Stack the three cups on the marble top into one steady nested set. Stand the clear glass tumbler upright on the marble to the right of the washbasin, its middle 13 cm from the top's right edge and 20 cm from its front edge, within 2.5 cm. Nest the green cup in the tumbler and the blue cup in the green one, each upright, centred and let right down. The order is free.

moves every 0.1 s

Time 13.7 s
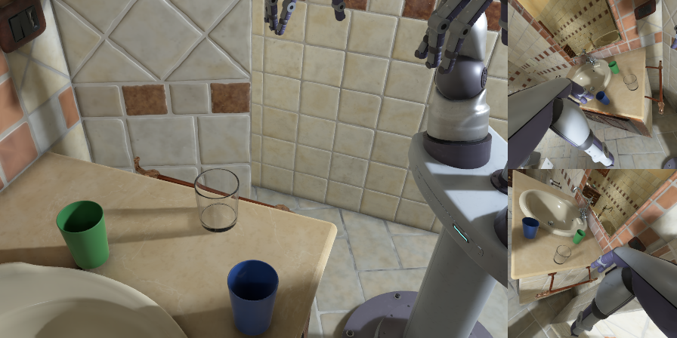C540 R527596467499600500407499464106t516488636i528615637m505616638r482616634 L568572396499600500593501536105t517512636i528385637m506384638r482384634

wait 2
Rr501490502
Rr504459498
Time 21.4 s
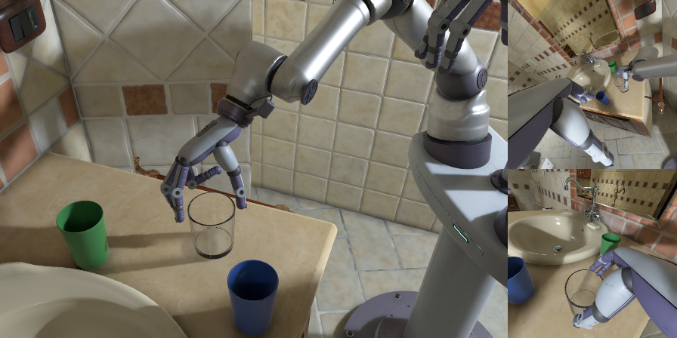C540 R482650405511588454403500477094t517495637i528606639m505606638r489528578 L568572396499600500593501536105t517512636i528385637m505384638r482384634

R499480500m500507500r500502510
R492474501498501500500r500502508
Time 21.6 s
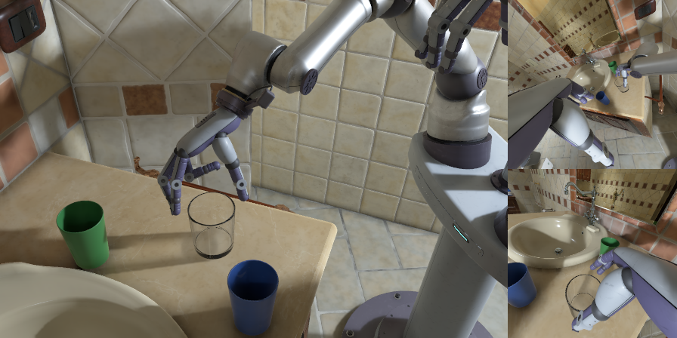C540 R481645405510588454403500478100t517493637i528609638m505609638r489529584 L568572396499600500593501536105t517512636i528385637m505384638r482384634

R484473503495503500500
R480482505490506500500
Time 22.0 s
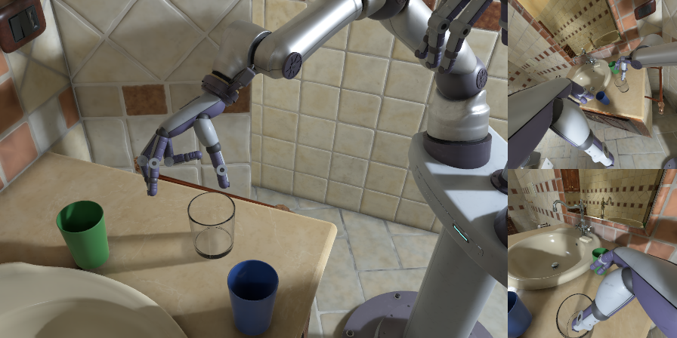C540 R472639406505579439401497487100t517493637i528610638m505610638r489531588 L568572396499600500593501536105t517512636i528385637m505384638r482384634

R471505506484510500500
R470506507484510500500
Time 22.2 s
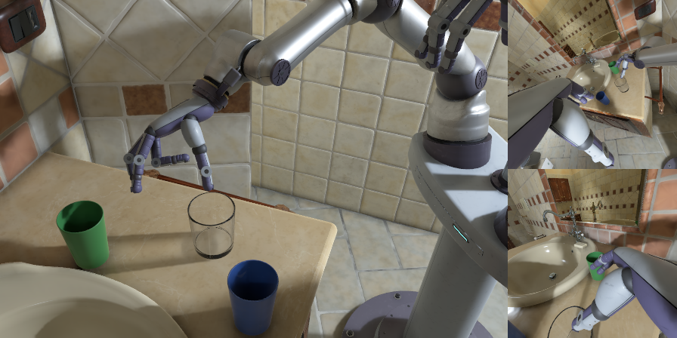C540 R465640407500571430400495495100t517493637i528610638m505610638r489531588 L568572396499600500593501536105t517512636i528385637m506384638r482384634

R469505507484510500500
R469506506484510500500
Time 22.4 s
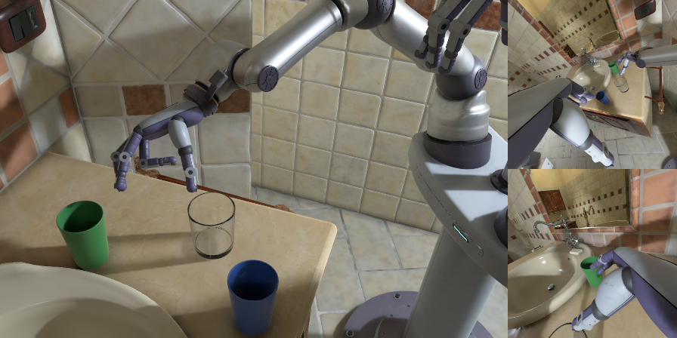C540 R458640409494562422400495503100t517493637i528610638m505610638r489531588 L568572396499600500593501536105t517512636i528385637m505384638r482384634

R469506506483510501500
R469507506483510501500
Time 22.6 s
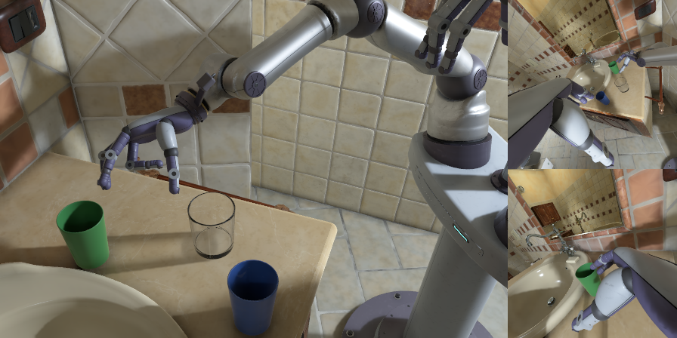C540 R451641410488552415401495511100t517493637i528610638m505610638r489531588 L568572396499600500593501536105t517512636i528385637m505384638r482384634

R469506506484510500500
R469506506484510500500
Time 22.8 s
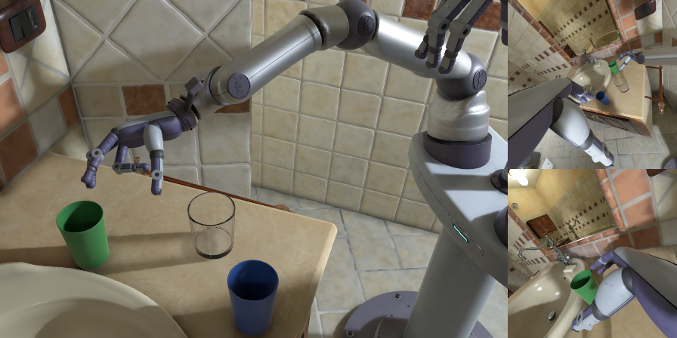C540 R444642411481541411402497519100t517493637i528610638m506610638r489531588 L568572396499600500593501536105t517512636i528385637m505384638r482384634

R472507505485509500500
R478506503488507500500
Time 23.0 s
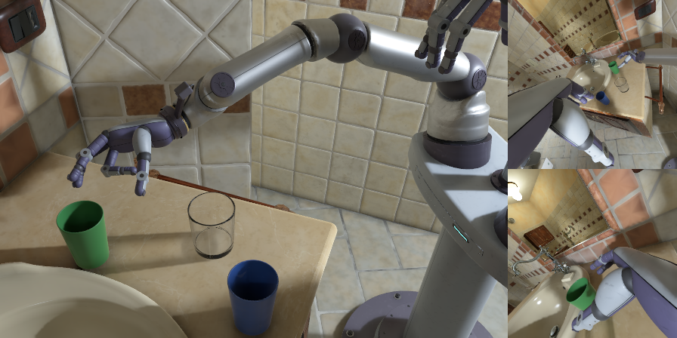C540 R438643412475531408403499526100t517493637i528610638m505610638r489531588 L568572396499600500593501536105t517512636i528385637m506384638r482384634

R485503502492505500500
R493501502496503501500
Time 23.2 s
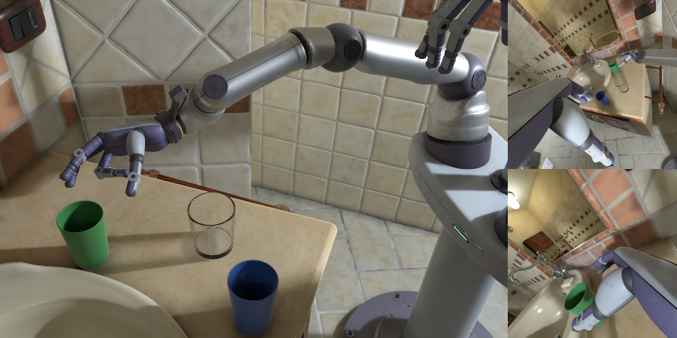C540 R435643412473527408404500529100t517493637i528610638m505610638r489531588 L568572396499600500593501536105t517512636i528385637m506384638r482384634

R498500500
hold
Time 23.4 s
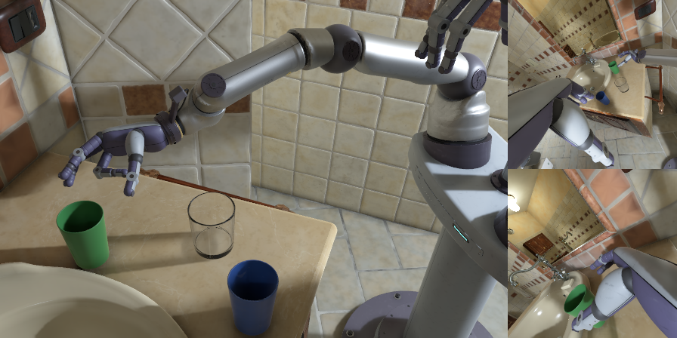C540 R435643412472526408404500529100t517493637i528610638m505610638r489531588 L568572396499600500593501536105t517512636i528385637m505384638r482384634

hold
R499506493
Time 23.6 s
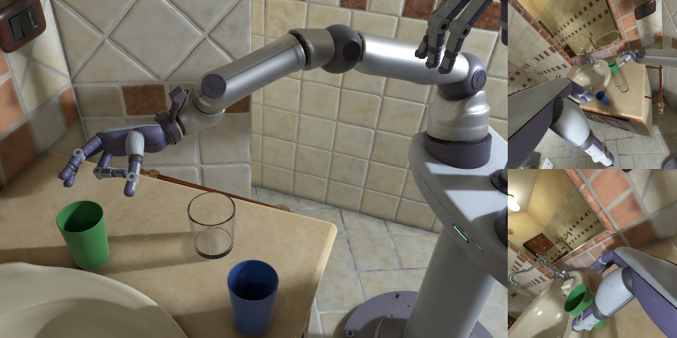C540 R435643412472526408404499529100t517493637i528610638m505610638r489531588 L568572397499600500593501536105t517512636i528385637m506384638r482384634

R496511485
R495512479
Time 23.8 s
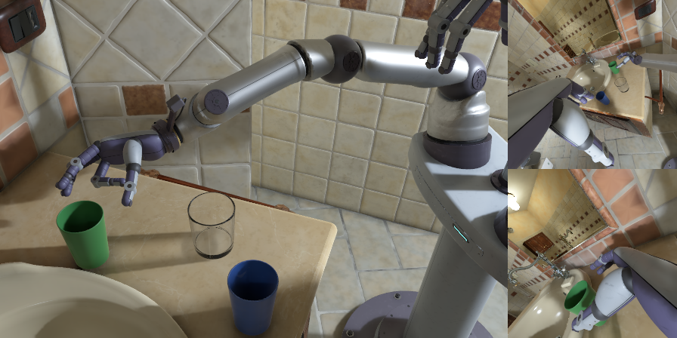C540 R434646408472526408404500529100t517493637i528610638m505610638r489531588 L568572396499600500593501536105t517512636i528385637m505384638r482384634

R494509476
R494507478
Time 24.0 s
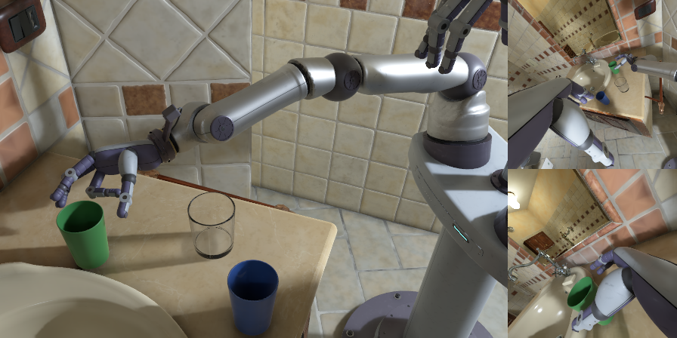C540 R433648403473527408404500528100t517493637i528610638m505610638r489531588 L568572396499600500593501536105t517512636i528385637m506384638r482384634

R495505483
R496503488
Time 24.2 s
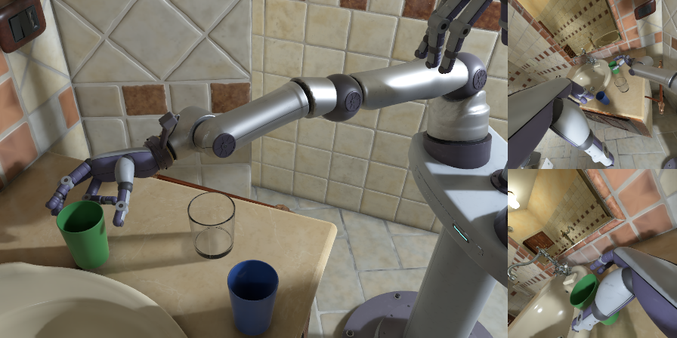C540 R432649400472527408404500529100t517493637i528610638m505610638r489531588 L568572396499600500593501536105t517512636i528385637m506384638r482384634

R498502490499500500500
hold
